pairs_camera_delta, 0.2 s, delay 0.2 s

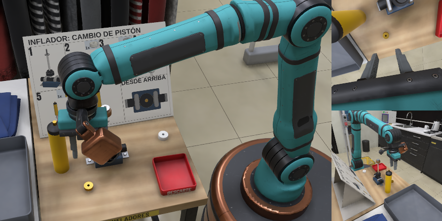R -198 102 1057, -6 79 61, 98 -6 17, 40. Camera 1742, 6 -73 -69

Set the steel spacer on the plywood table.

position x=+12 y=-70 z=-43 rotation rx=-18.7 ry=+23.1 rz=+25.0
